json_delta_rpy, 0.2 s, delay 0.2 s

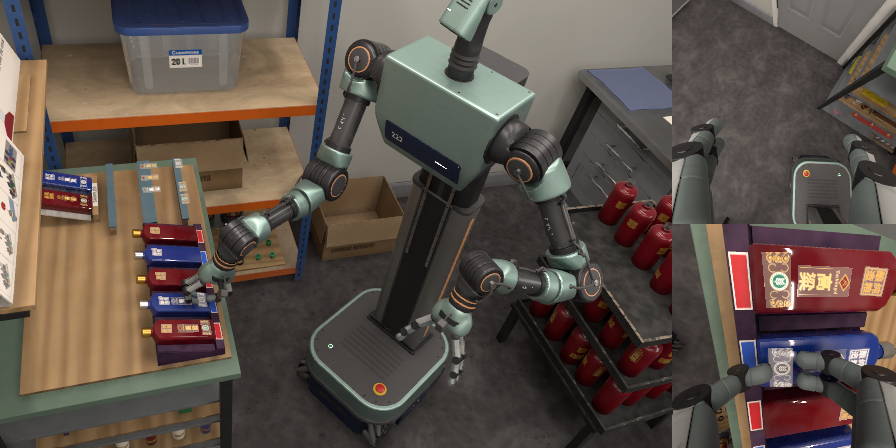R 630 -223 67, 34 -20 -92, 81 -43 40, 22, tips 0 -20 129, 12 19 130, -12 19 130. L 421 311 212, 43 0 -90, 0 -100 0, 126, tips 0 75 145, 12 -74 147, -12 -74 147. Base. Camera 1190 547 1331, -58 -41 -71, -67 73 13

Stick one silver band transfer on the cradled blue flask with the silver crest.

{"right": {"position": {"x": -1.3, "y": 0.5, "z": 0.7}, "rotation": {"roll": 0.2, "pitch": 0.4, "yaw": 0.0}, "grip": 0.20, "thumb": {"thumb_x": 0.0, "thumb_y": -1.0, "thumb_z": -0.1}}}
